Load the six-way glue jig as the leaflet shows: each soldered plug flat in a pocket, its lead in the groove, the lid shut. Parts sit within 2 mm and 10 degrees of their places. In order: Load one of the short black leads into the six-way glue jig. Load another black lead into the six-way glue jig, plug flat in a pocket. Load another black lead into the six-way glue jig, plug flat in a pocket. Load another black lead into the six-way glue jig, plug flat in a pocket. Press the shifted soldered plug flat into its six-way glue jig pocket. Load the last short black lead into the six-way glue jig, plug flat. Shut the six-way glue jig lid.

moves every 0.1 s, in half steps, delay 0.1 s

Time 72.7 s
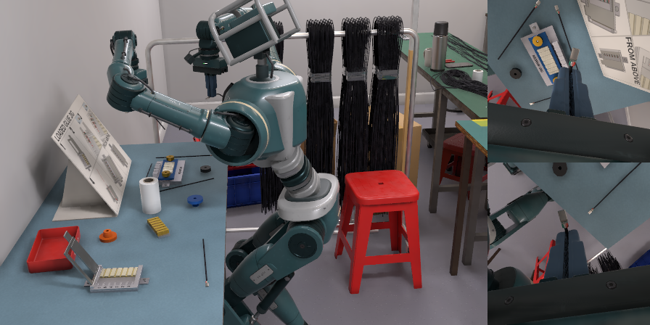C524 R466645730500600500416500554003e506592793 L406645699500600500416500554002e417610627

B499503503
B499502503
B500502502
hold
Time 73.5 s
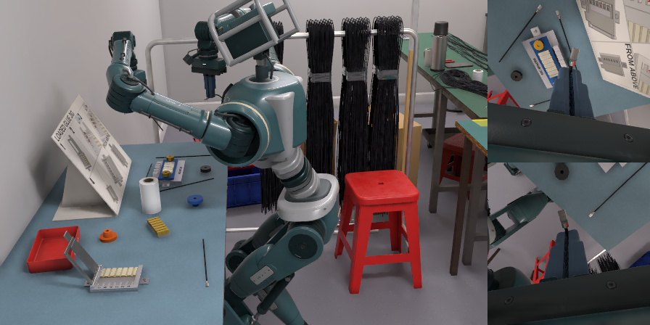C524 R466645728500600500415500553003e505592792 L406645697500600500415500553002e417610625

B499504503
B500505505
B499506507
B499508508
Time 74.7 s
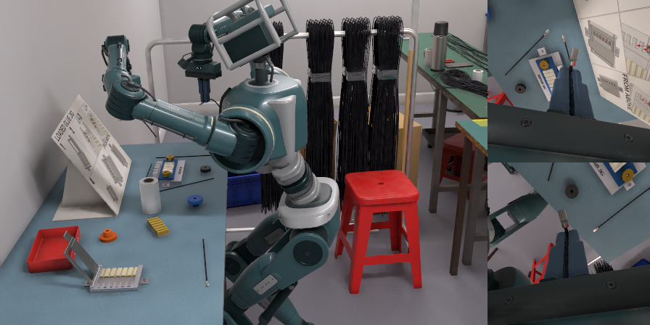C524 R461645714500600500412500547003e496592781 L404645679500600500412500547002e421610608

B498507508
B499506507
B499504505
B500503503
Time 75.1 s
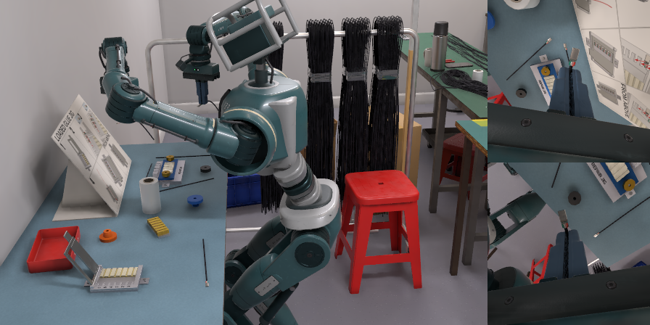C524 R460645710500600500411500545003e493592778 L404645674500600500411500545002e422610603

hold
hold
B499502502
B499504504
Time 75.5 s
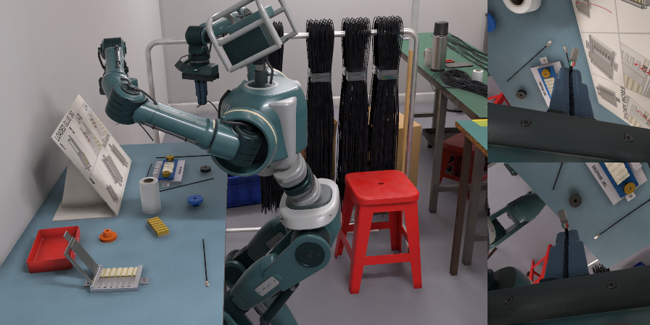C524 R460645710500600500411500545003e493592777 L403645673500600500411500545002e422610602

B499506506
B499507507
B499508508
B498509509
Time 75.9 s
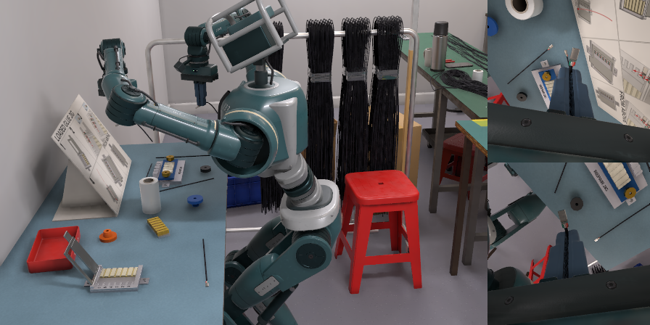C524 R459645706500600500410500543003e491592774 L403645668500600500410500543002e423610597

B498509510
B498510511
B498510511
B498510510
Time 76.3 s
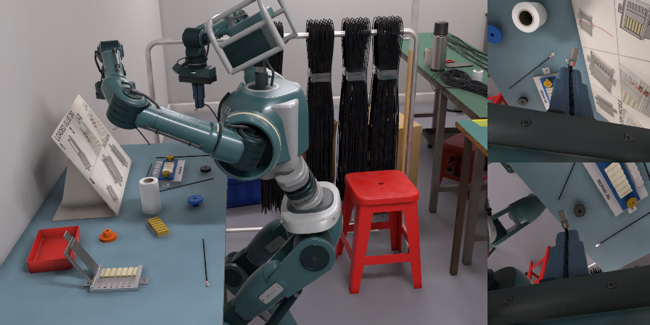C524 R458645700500600500409500541003e487592768 L403645661500600500409500541002e425610590

B499510510
B499509509
B499508508
B498507507
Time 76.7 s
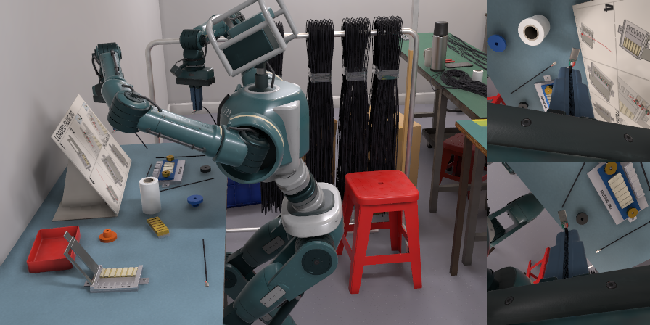C524 R457645694500600500408500538003e484592764 L403645653500600500408500538002e427610584

B499506506
B499504505
hold
B500501502
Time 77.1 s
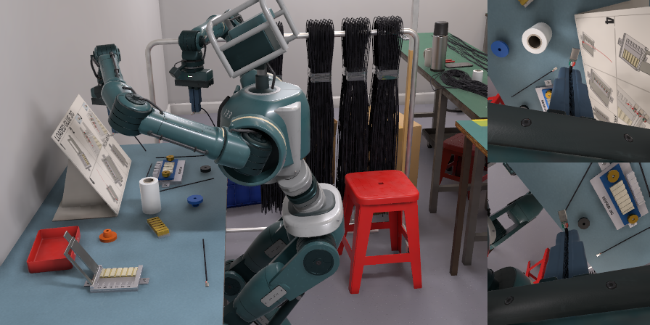C524 R456645691500600500407500536003e483592761 L404645649500600500407500536002e429610581

B500503503
B499508508
B497513514
B496519519
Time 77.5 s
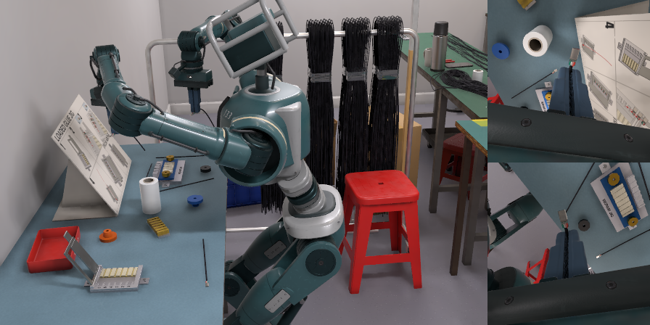C524 R456645688500600500406500535003e481592758 L404645645500600500406500535002e430610576

B496523523
B495527528
B494530532
B493533534
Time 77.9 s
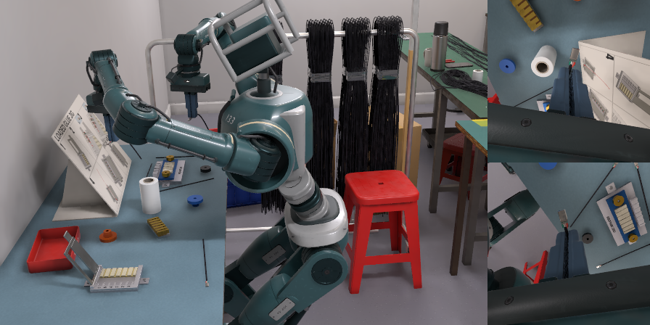C524 R454645673500600500404500528003e473592743 L406645627500600500404500528002e438610558

B493535536
B493536538
B493537539
B492537539
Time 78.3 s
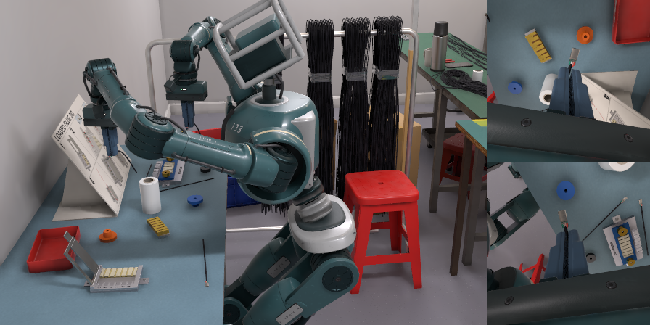C524 R454645651500600500401500517003e465592722 L411645599500600500401500517002e451610534

B492536538
B493534536
B494531533
B495528529
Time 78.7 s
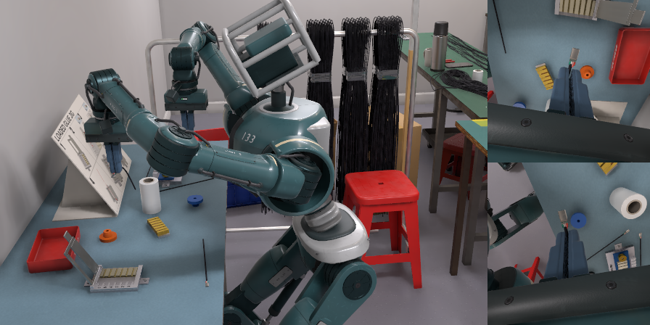C524 R457645628500600500400500506003e460592702 L419645573500600500400500506002e466610513

B495525526
B496521522
B497516517
B498510511
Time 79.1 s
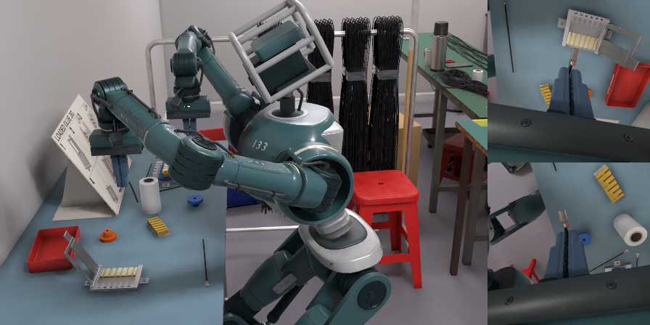C524 R460645614500600500400500499003e458592688 L427645555500600500400500499002e476610501

B499505505
hold
hold
hold
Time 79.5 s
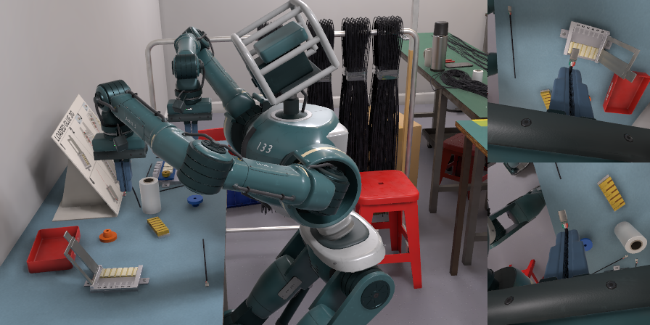C524 R460645611500600500400500497003e457592687 L428645552500600500400500497002e477610499

hold
L497504499
L481520500
L462540503503500501500
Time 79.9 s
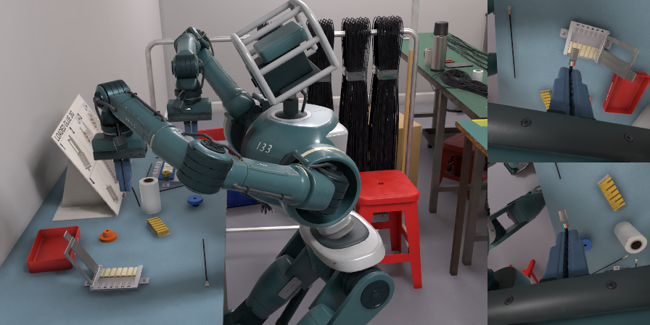C524 R460645611500600500400500497003e457592687 L427645552500600500400500497002e477611500

L439560505504502500500
L426574506506502501500
L425584505506502501500
L434586504506502501500e472544527
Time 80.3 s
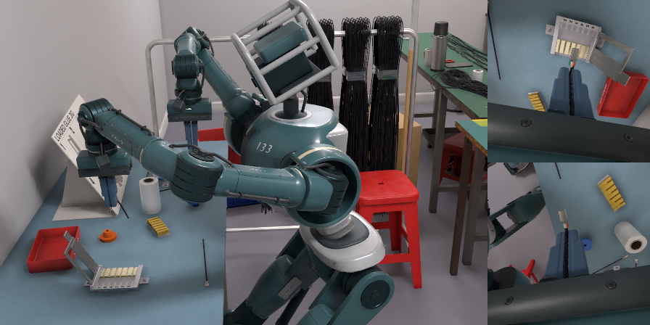C524 R460645611500600500400500497003e457592687 L414659553501600503400501498002e470620505

L454586503e482540516
L476586503502500503500e490544499
L492586503504500502500e494544490
L498584501e496538490
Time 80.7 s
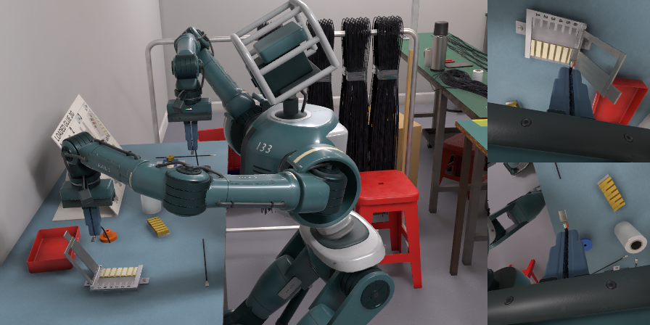C524 R460645611500600500400500497003e457592687 L406677554500600506400500499002e467629506

L501584502
L501582502503500501500
L500574500
L500562500
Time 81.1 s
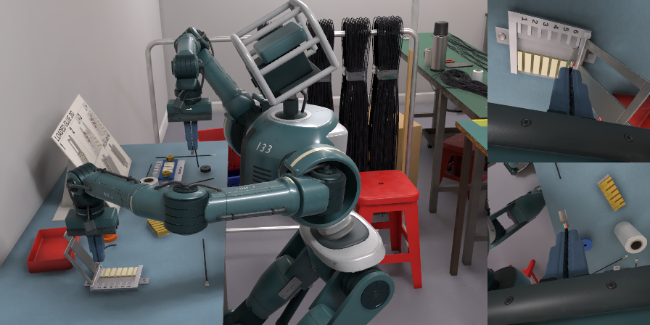C524 R460645611500600500400500497003e457592687 L406695555500600508400500499002e466638505

L499536503
hold
L500500500
hold
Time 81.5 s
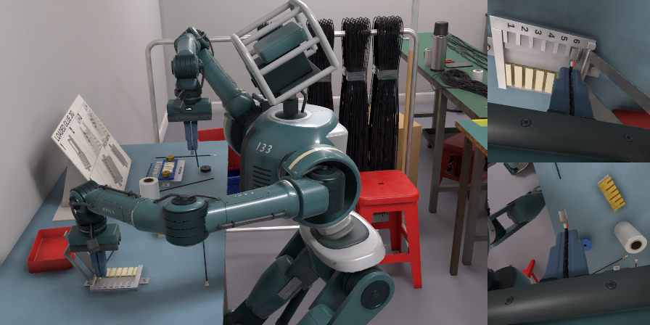C524 R460645611500600500400500497003e457592687 L406701555500600508400500499002e466640505

L500500500
L502504503
L501508506
L500510504
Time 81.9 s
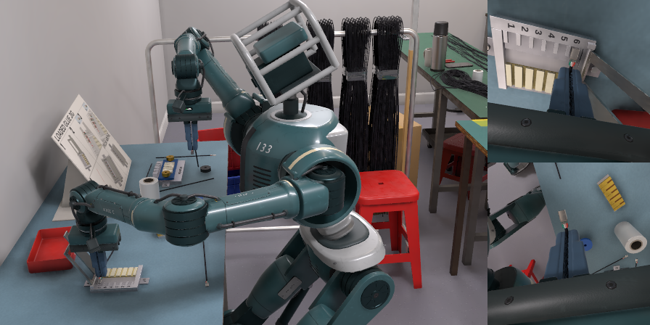C524 R460645611500600500400500497003e457592687 L406702555500600508400500499002e466641505

L498510501
L500508500
L500506500
L500504500
